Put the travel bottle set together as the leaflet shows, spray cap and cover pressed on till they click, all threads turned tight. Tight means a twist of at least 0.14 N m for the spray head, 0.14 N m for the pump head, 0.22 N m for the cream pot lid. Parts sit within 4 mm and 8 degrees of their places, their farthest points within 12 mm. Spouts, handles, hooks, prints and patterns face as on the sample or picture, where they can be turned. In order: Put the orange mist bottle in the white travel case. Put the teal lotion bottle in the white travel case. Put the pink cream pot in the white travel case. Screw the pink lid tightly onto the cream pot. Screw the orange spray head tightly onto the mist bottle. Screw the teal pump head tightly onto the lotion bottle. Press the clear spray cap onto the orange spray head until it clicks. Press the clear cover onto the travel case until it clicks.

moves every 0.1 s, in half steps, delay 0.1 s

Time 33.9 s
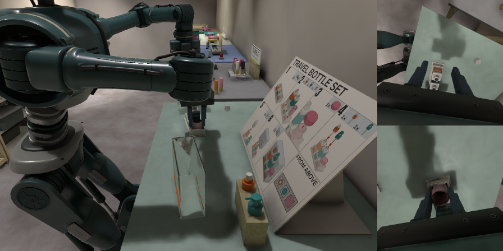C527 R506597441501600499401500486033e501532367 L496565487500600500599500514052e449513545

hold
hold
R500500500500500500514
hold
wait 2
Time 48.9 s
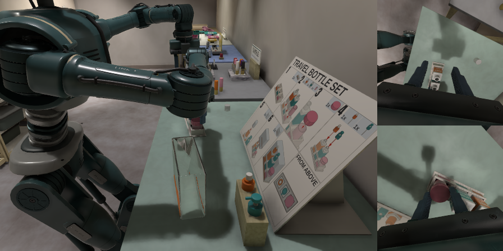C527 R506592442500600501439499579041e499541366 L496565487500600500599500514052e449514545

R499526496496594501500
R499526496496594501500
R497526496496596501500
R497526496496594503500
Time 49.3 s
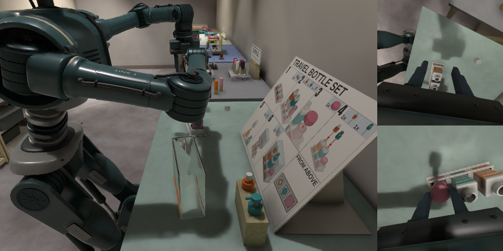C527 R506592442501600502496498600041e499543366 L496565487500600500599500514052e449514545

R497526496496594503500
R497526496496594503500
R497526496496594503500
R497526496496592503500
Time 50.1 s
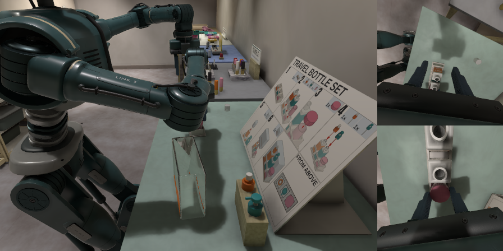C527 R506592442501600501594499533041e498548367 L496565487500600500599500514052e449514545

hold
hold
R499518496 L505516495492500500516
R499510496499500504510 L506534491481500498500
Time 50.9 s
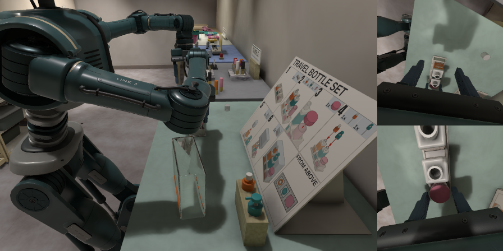C527 R506593441499600501596500527049e498549366 L498574484503597476599500514068e442522550

R500462500498458502500 L510558478441498491500
R500478500500432502500 L510554478449498490500
R500492500500414502500 L508544480462498493500
R500498498502406502500 L505530485477498496500e496518499
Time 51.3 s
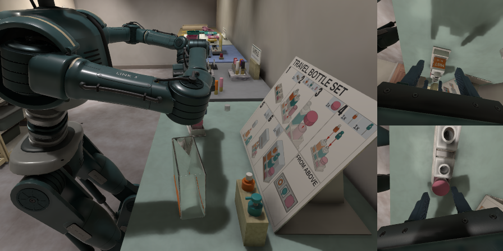C527 R506586441499600499583502555049e499544367 L499587479509578438599500515068e432533554

R500502500502400502500 L502516489489500498500
R500502500502400502500
R500500500502400502500
R500500500502400502500
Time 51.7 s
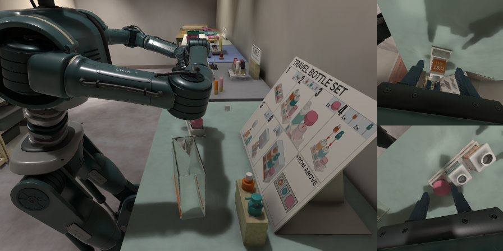C527 R506586441498600499516501599049e500540367 L500591477511571430599500516068e431535554

R500500500502400502500
R500500500502400502500
R500500500502400502500
R500502500502400502500
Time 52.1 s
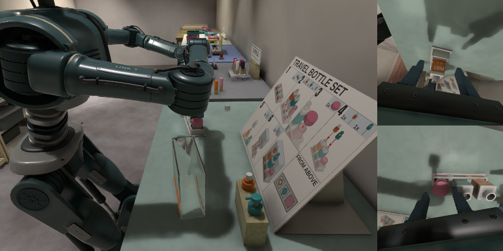C527 R506586441498600499445500583049e500538367 L500591477511571430599500516068e431535554

R500500500502400502500
R500500500502400502500
R500500500502400502500
R500500500502402502500
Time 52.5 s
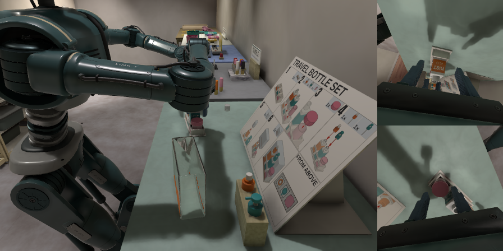C527 R506586441499600499405499532049e500537367 L500591477511571430599500516068e431535554

R500500500502418502500
R500500500502438502500
R500500500500466502500
hold
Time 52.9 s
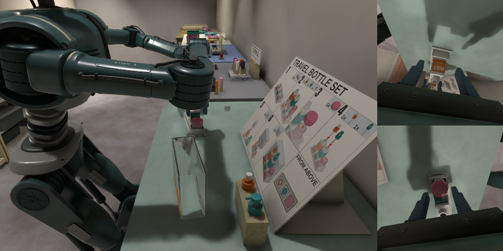C527 R506585441498600499405498469049e500535366 L500591477511571430599500516068e431535554

R500502500500498500500
hold
hold
R502514502502502498500 L502510491
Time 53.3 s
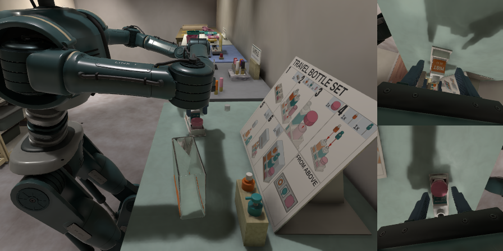C527 R506586441498600499406498467049e500535366 L500591477511571430599500516068e431535554

R503528504501502496500 L504522481500502498500
R500536502501500496500 L503530475
R500532500 L505530475
R500520500 L503528475
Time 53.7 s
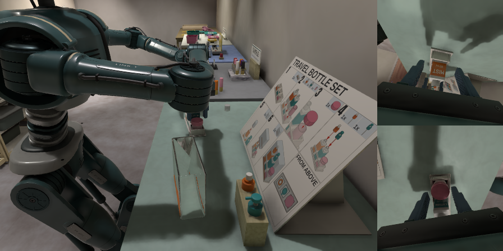C527 R506592441501600500405500467049e500539366 L501595473511571430599500515068e435538552

L505526476
L504524477
L502518481
L502510489
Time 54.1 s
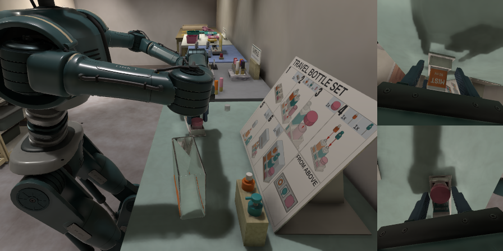C527 R506593441501600500405501467049e500539366 L501600468511571430599500515068e438540551

hold
L500500500
R500500500500500500460 L500500500500500500472
R500500500500500500460
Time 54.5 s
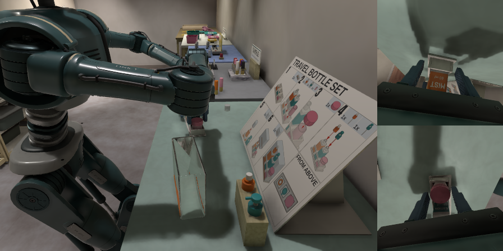C527 R506593441501600500405501467049e500539366 L502602467511571430599500515068e439541550

R500500500500500500460
R500500500500500500490
R500500500500500500490
R500500500500500500490
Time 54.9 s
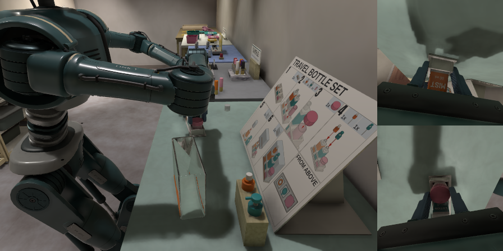C527 R506593441501600500405501467041e500539366 L502602467511571430599500515047e439541550

L500500500500500500491
hold
hold
L500504500
L500508500
L500510500
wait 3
R502502498
R504510489
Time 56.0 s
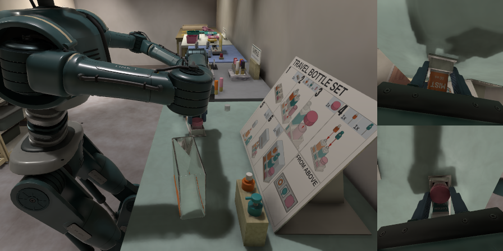C527 R506593441501600500405501467040e500539366 L502602467511571430599500515047e439541550

R504520481500504500500
R504528481498526500500
R503534483496550501500
R503540485494562501500
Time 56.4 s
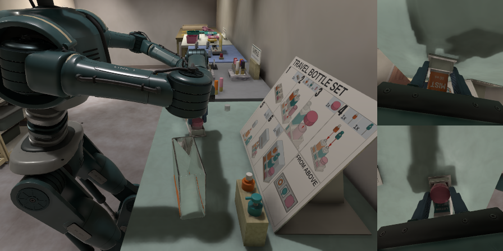C527 R506593440501600502401501484040e499540364 L502602466511571430599500515047e440541550

R503544485494562501500
R503546483496554501500
R503546483496546501500
R505546483494544501500
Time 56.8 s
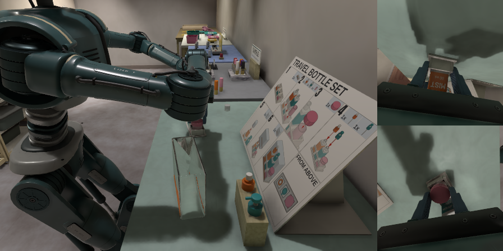C527 R506593440501600503402501519041e499541364 L502602466511571430599500515047e440541550

R503546483494542501500
R503546483494532501500
R503546483495522503500
R503546483495518503500
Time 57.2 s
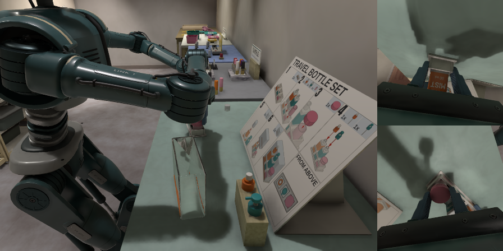C527 R506593441501600503410500543040e499542364 L502602466511571430599500515047e440541550

R503546483495516503500
R503546483495516503500
R503548483495516503500
R503546483495518503500
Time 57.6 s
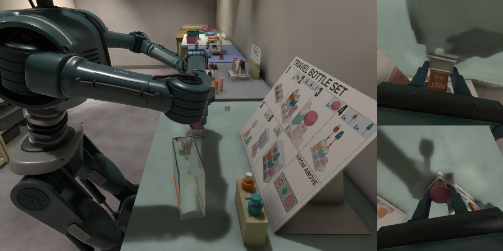C527 R506593441501600503414500550040e499542364 L502602466511571430599500515047e440541550

R503546483495518503500
R504504499500500500500 L504502499
hold
hold
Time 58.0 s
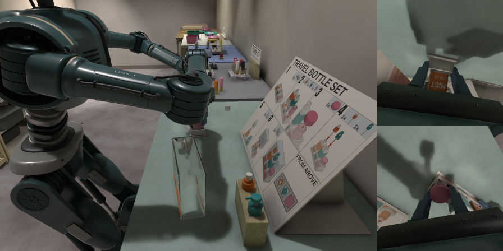C527 R507593440502600503416500554040e499543364 L502602466511571430599500515047e440542550

R500504500
hold
R500504500500500502510 L500502502500500500522
R500502500500500500508
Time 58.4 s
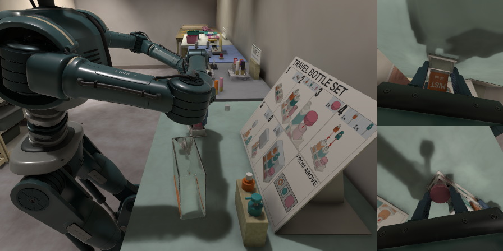C527 R507593440501600502416500554045e499543364 L502602466511571430599500515052e439542550

R500498502
R500484502
R500466500
R501452494500494502500 L498492509
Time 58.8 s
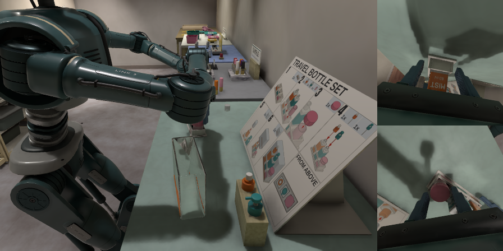C527 R507591441502600502416500554048e499542364 L502602467511571430599500515069e439541550

R503444485500486502500 L496480521
R507446466500476500500 L494462540502502502500
R515458442500466500500 L491446557504506501500
R523468422500460500500 L494438571513518502500
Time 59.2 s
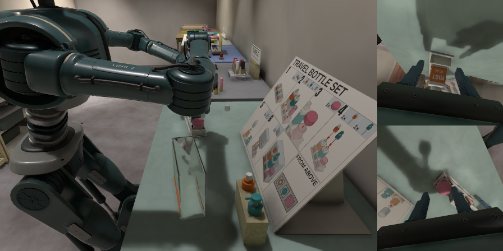C527 R508579433501600503408500538048e500535357 L501594475510572431599500514069e434538553

R526476407498456500500 L500442580523532502500
R527484403498456502500 L509446584531540500500e529464492
R527488401498456502500 L518448588536548499500e542464485
R527492399500456500500 L524448591540552494500e545460483
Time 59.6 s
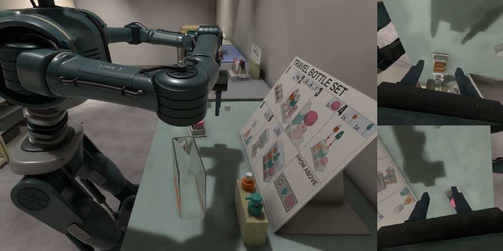C527 R514574415500600502401500511048e497533344 L502583490495583444599499490069e436532553

R529496398500456500500 L528450590541554490500
R529494398498456500500 L531450594542556485500
R527494401498456500500 L535450593539558482500
R527496401498456500500 L536454591536556478500
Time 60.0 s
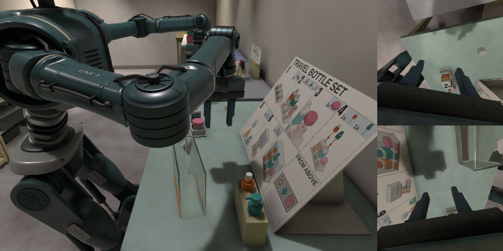C527 R520573393499600502402500478048e489532327 L508572510486596474587499451069e444524549

R529498398500456500500 L533460585532552477500
R529496398500456500500 L526476568524540479500
R529496400498456500500 L519492545517528484500
R528496405498456500500 L511500524510516490500
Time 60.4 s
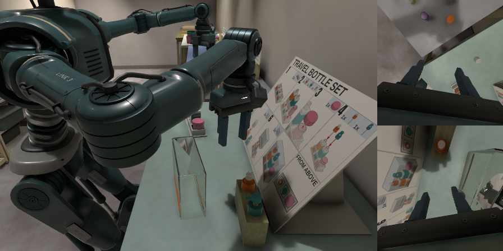C527 R527572369499600501417500444048e478530313 L515565527498600499564500423069e445520549

R525500409500458500500
R518504427500464500500 L500500502500502500500
R514508448500472498500
R509506474500484498500
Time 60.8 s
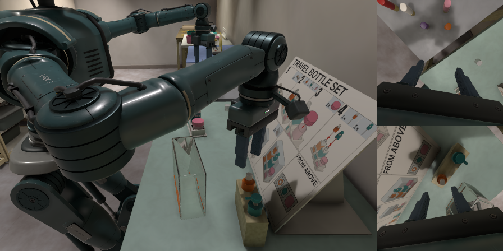C527 R531572354499600501433500426048e473530308 L516565529500600500561500421069e444520549

R502504491498494500500
hold
hold
R498516502
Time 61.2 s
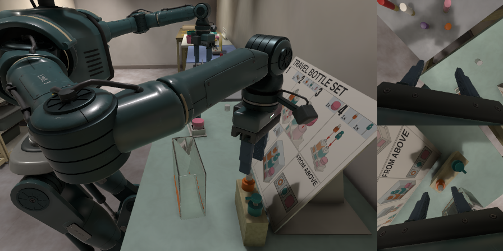C527 R531573351499600500437499422048e472530307 L516565529499600500561500421069e444520549

R496534503500500498500
R496548501
R498548498
R500542498
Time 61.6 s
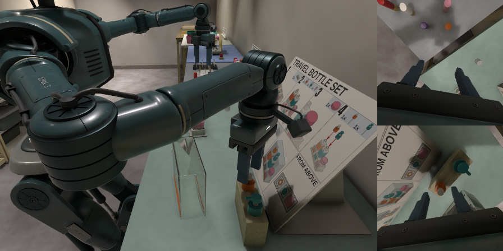C527 R531581352500600500437500422048e471532307 L516565529499600500561500421069e444520549

R500530500
R500516500
hold
R500500500
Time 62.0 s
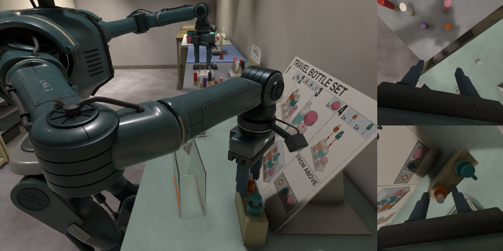C527 R531586352500600500437500422048e470534307 L516565529499600500561500421069e444520549

R500500500500502500471
hold
hold
hold
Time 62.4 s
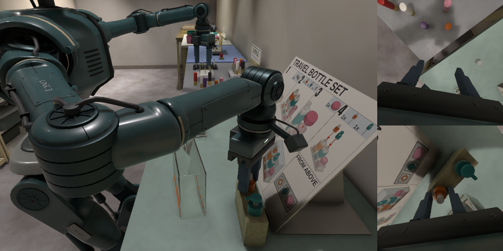C527 R531586352500600500436500423026e470534307 L516565529499600500561500421069e444520549

hold
hold
R500500500500500500492
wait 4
R500480502
R500456502
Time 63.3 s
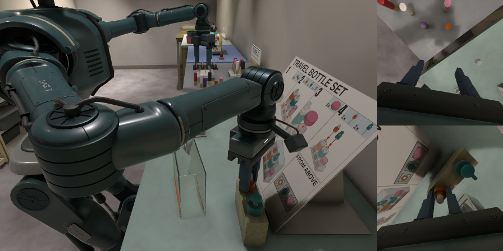C527 R531586351500600500436500423025e470534307 L516565529499600500561500421069e444520549

R500434500
R500424500502498500500e507472503
R499436506500492500500
R500454518500484500500
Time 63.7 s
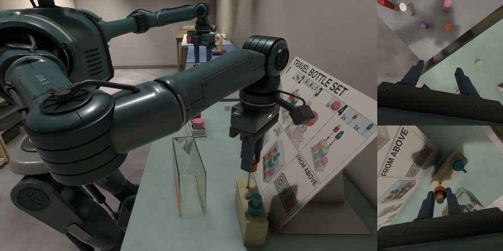C527 R531571352500600500437500422025e471530307 L516565528500600500561500421069e444520549

R496474544500476500500 L500502500
R493482569500468500500
R491484589500462500500
R488484602500460500500
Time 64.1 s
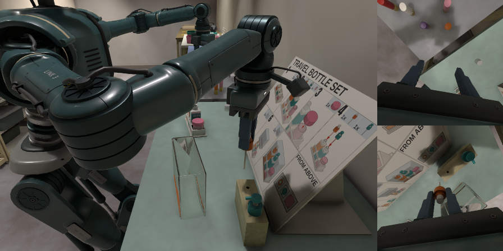C527 R530566363500600500454500411025e475528310 L516565528499600500561500421069e444520549

R485484607500460500500
R482484606502460500500e546486556
R480482604502460500500e542470557 Le498502500
R476480603500458500500e539468562
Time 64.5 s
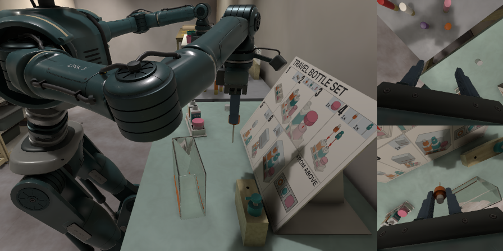C527 R526562386501600500483500401025e486526322 L516565528499600500561500421069e444520549

R472480604500456500500e538476568 Le496496501
R472480604502456502500e532468569
R469482602502456502500e529470574
R466484603502454500500e526478578
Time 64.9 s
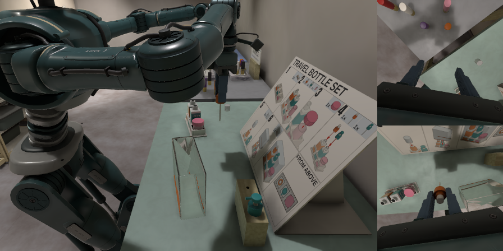C527 R520558408500600500516500401025e494519337 L516565528499600500561500421069e444519549

R466488603502452500500e523486583
R464492603500452500500e520496588
R464500603500454500500e515498593
R466508603502454500500
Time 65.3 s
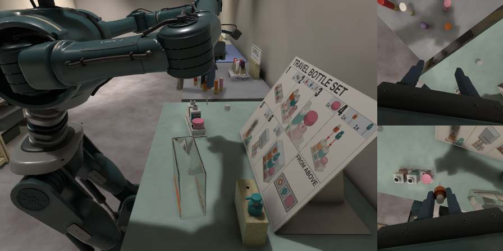C527 R512556431500600500550500413025e499516355 L516565528500600500561500421069e444519549

R467514600502454500500
R467518600502454500500
R470524596502456498500
R473524587502458498500
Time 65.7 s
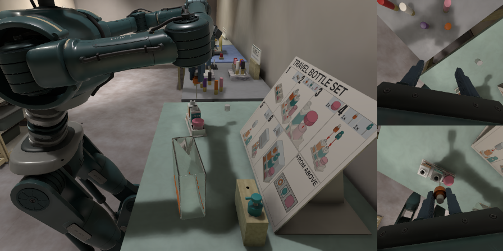C527 R504560455501600501579500439025e500517380 L516565528499600500561500421069e444519549

R479520567500466500500
R487514546500476500500
R494506522502486500500
R497500507
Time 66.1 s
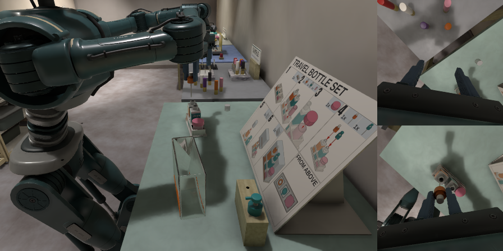C527 R501563466501600501589499455025e497518390 L516565529499600500561500421069e444519549

hold
hold
R507508496 L500500500
R513516491498500500500
R511530494
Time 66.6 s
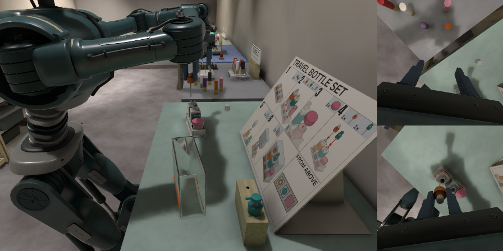C527 R502564466501600501590500456025e498519390 L516565528499600500561500421069e444519549

R504540497
R500546500
R500546500
R500542500
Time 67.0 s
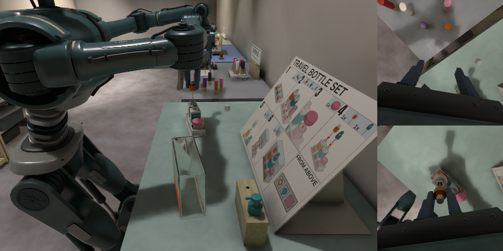C527 R503571465501600500590499456025e498522390 L516565528499600500561500421069e444519549

R500536500
R498520500
R500506500
hold
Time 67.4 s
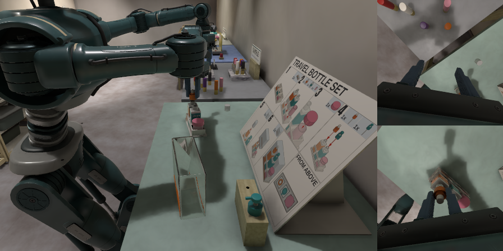C527 R503579465501600500590500456025e498526389 L516565528499600500561500421069e444519549

hold
hold
R498504500
R498508500498500498500
R500510500
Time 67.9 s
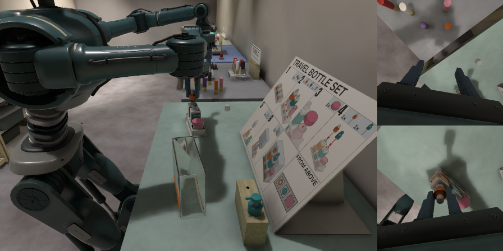C527 R503579465501600500590499456025e498526389 L516565528499600500561500421069e444519549

R500510500
R500510500
R500510500
R500508500
